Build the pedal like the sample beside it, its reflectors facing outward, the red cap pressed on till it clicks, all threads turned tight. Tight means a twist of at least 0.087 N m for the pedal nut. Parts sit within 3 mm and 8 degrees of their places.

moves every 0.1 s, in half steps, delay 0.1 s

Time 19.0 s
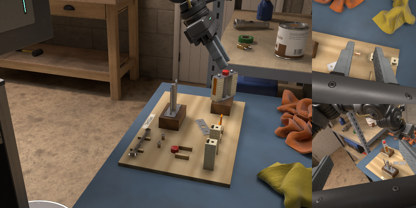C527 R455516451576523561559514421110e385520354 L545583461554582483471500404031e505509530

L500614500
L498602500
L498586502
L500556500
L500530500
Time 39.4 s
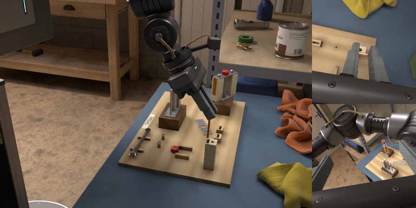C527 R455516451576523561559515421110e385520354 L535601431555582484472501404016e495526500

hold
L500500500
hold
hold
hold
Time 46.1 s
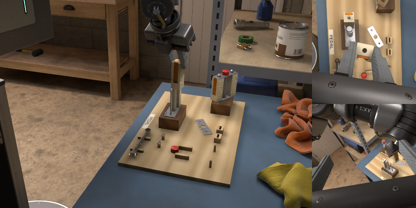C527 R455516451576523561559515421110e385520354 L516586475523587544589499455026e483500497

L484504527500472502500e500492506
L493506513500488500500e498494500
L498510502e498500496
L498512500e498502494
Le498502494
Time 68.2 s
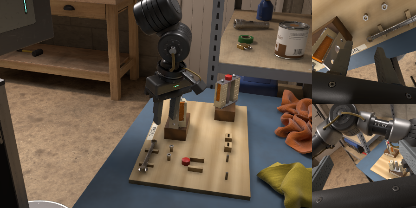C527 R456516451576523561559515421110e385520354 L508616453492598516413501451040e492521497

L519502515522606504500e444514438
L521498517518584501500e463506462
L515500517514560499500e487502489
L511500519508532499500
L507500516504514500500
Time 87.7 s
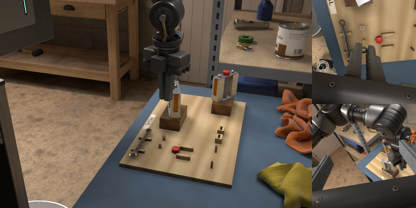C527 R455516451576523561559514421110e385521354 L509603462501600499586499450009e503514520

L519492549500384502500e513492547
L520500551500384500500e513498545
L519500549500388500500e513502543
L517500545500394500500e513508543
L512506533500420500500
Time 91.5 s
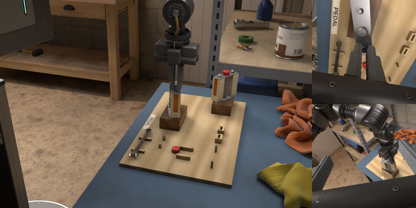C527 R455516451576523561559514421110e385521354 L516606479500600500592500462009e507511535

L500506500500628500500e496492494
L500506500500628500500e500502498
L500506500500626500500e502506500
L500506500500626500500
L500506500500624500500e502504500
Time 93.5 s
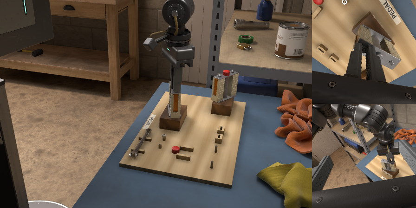C527 R455516451576523561559515421110e385521354 L516606479500600500468500595013e505507533

hold
L500498500500492500500
L500498500500452500500
L500500500500406500500
L500500500500382500500
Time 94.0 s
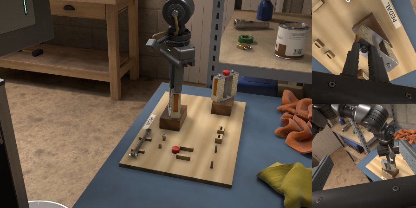C527 R455516451576523561559515421110e385521354 L516606479500600500448500586016e505508533

L502500500500378500500
L500500500500378500500
L500500500500376500500
L500500500500376498500
L500500500500376500500e502508502
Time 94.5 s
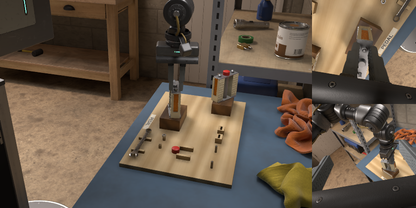C527 R455516451576523561559515421110e385521354 L516606479500600500400500495016e508515536

L500500500500376500500e500500500
L500498500500376500500e500500500
L498500500500376500500e498494498
L500500502500376500500
L500500500500378500500e498496496
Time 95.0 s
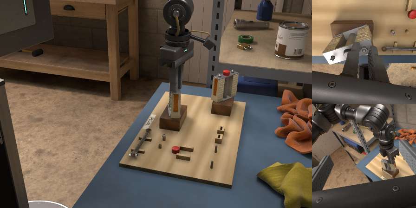C527 R455516451576523561559515421110e385521354 L516606479500600500469500405016e508516536

L500500500500376500500
L500498500500378500500e498494496
L498500500500376500500
L500500500500376500500e500500498
L500502500500376500500e500500500
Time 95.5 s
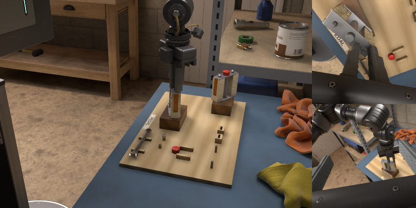C527 R455516451576523561559515421110e385521354 L516606479500600500570500429016e508516536

L500498500500376500500
L498500500500378500500e500500500
L500500502500378500500e500498502
L500500500500376500500e498492498
L500500500500376502500e500500500
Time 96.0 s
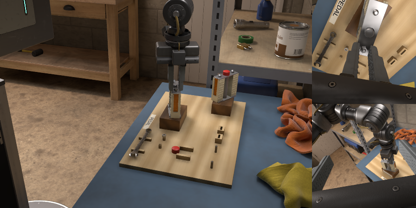C527 R455516451576523561559515421110e385521354 L516606479500600500598500518016e508516536

L500500500500384500484
L500500500500424500500
hold
hold
L498500502500500500500
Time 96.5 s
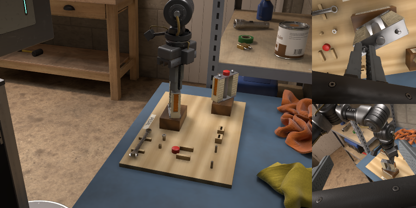C527 R455516451576523561559515421110e385521354 L516606479500600500566500575009e509518536

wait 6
L500500502
hold
hold
L500500502500548500500e496486498
L498500502500598500500
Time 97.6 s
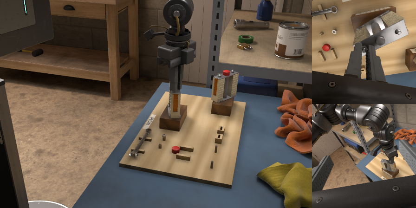C527 R455516451576523561559515421110e385521354 L516606479500600500568500574009e509518536

L498500502500622500500
L498500502500624500500e491476491
L498500502500624500500
L498500502500624500500
L498500502502624500500e489476489
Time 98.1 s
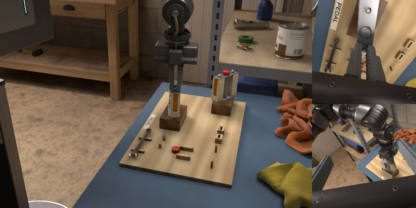C527 R455516451576523561559515421110e385520354 L516606479500600500597500477009e507512535

L498500502502622500500
L498500502500624500500e496492494
L498500502500624500500
L498500502500624500500e500500500
L498500500500624500500
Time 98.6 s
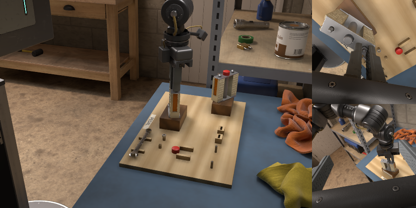C527 R455516451576523561559515421110e385521354 L515606479500600500524500403009e505508534

L496500500500624500500e502504502
L496500500500624500500
L498500500500624500500e502504502
L500500502500622500500
L498500502500622500500e502506502
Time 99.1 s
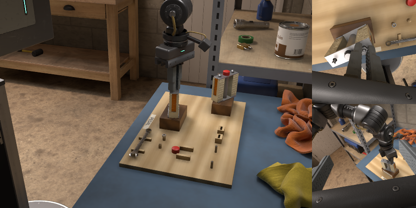C527 R455516451576523561559515421110e385521354 L515606479500600500425500434009e505508534

L498500500500624500500
L498500500500624500500e500502500
L498500500500624500500e500500500
L498500500500626500500
L498500500500624500500e500500498
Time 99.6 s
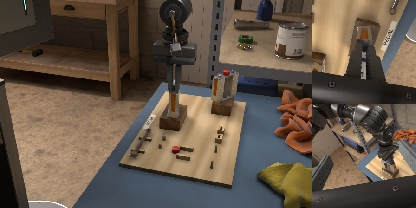C527 R455516451576523561559515421110e385521354 L515606479501600500407501536009e505508534

L498500500500624500500
L498500500500614502500
L498500500500576502500
L498500500500532500510
L500500502500506500507
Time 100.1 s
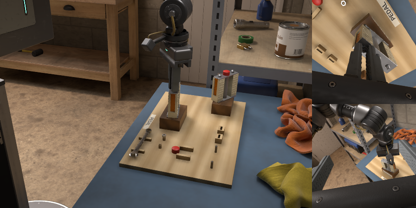C527 R455516451576523561559515421110e385521354 L515606479500600500468500595009e504506533

L500500502
hold
L500500500500492500500
L500500500500452500500
L500500500500406500500
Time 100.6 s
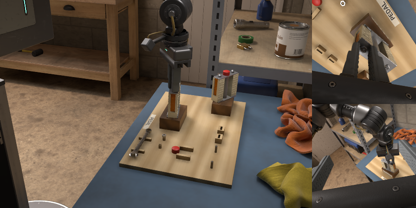C527 R455516451576523561559515421110e385521354 L515607479500600500464500593016e504506533

L500500500500382500500
L500500500500378500500
L500500500500376500500
L500500500500376500500
L500500500500376500500
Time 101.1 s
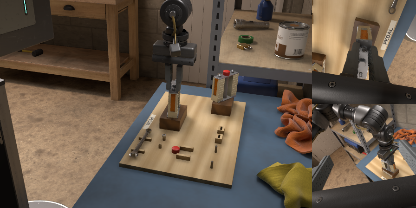C527 R455516451576523561559515421110e385521354 L515607479500600500401500517016e507512535

L500500500500376500500e506518506
L500500500500376500500
L500500500500376498500e500500500
L498500500500378498500
L498498498500376500500e500500498
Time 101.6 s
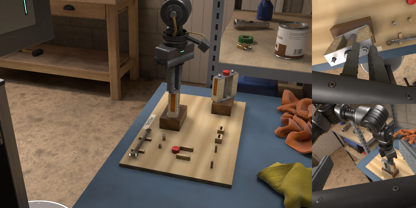C527 R456516451576523561559515421110e385521354 L515607479501600500440500420016e508516536

L498500500500376502500e500500498
L502498500500376500500e500500500
L500500500500378500500e498494498
L500500500500376500500
L500498500500378500500e500500500
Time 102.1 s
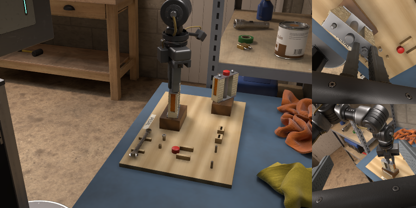C527 R455516451576523561559515421110e385521354 L515607479500600500543500410016e508516536

L500500502500378500500e500500500
L500500500500376500500e500500502
L498500500500376500500e498496498
L500500500500376500500
L500498500500376500500e500498500
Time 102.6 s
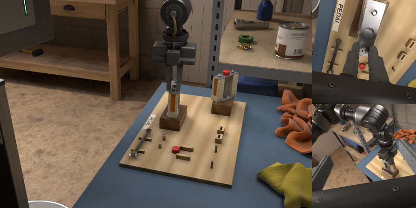C527 R455516451576523561559515421110e385521354 L514607479500600500600500496016e508516536

L500500502500376500500e500498500
L500500500500384500484
L498502500500426500500
L500500500
hold
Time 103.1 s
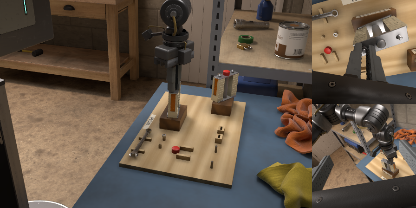C527 R455516451576523561559515421110e385521354 L515607479500600500567500574009e509517537

L500500500500500500500
hold
hold
L498500500500548500500e496486498
L498500500500598500500
L498500500500622500500
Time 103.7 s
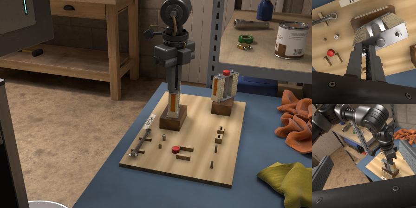C527 R455516451576523561559515421110e385521354 L515607479500600500581500559009e509517536

L500500500500624500500e491476493
L500500500500624500500
L500500500500624500500
L500500500500624500500e489476489
L500500500502626500500
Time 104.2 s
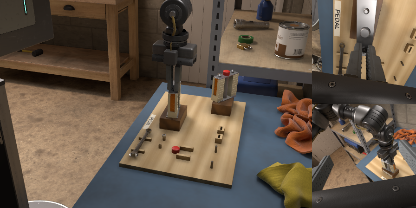C527 R455516451576523561559515421110e385521354 L514607479500600500590500456009e507511535

L500500500502624500500e496490494
L500500502500624500500
L500500502500622500500e500500502
L500500502500624500500
L500500500500626500500e502504502
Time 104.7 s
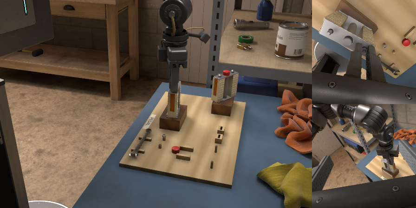C527 R455516451576523561559515421110e385521354 L514607479500600500502500400009e505508534

L500500500500624500500
L500500500500624500500e500502500
L500500500500626500500e500502502
L500500500500624500500e502504504
L500500500500622500500e502502504
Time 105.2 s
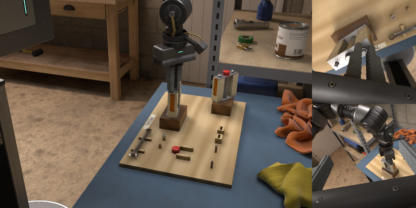C527 R455516451576523561559515421110e385521354 L514607479500600500412500453009e505508534

L500500500500624500500
L502500502500624500500e500500502
L502500502500624500500
L500500500500624500500e502504504
L500500502500624500500
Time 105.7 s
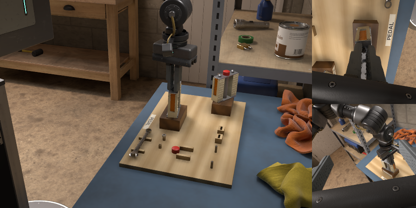C527 R455516451576523561559515421110e385521354 L515607479500600500418500557009e505508534

L500500500500616500500
L500500500500574500500
L500500500500532500510
L500500500500506500507
hold
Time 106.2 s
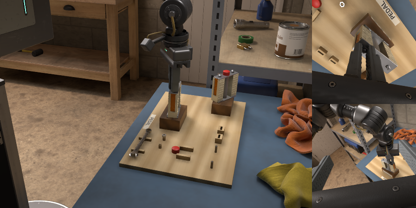C527 R455516451576523561559515421110e385521354 L515607479500600500471500596010e505507533

hold
L498498500500492500500
L498498500500452500500
L500500500500408500500
L502502502500382500500
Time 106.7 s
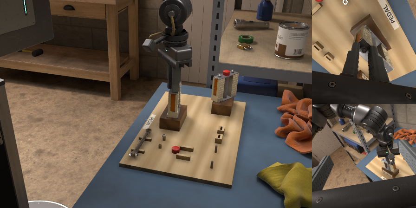C527 R455516451576523561559515421110e385521354 L514607479500600500451500587016e505507533

L502502502500376500500
L500500500500376500500
L498500500500376500500e506516506
L498500500500376500500
L500500500500376500500
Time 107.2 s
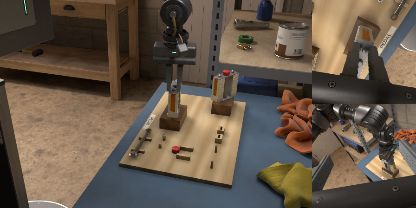C527 R455516451576523561559515421110e385521354 L515607479500600500400500497016e507513535

L500500502500376500500
L500500502500376500500e502506502
L500500500500378500500
L500498500500376500500e498494496
L500500500500376500500e498494496
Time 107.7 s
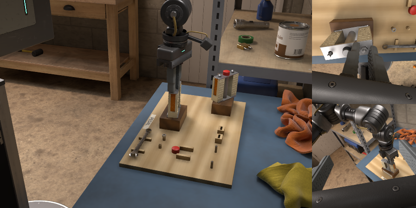C527 R455516451576523561559515421110e385521354 L515607479500600500456500410016e509517537

L500498500502376500500
L498500500500376500500e498496496
L500500500500378500500
L500500500500376500500e498494498
L500500500500376500500
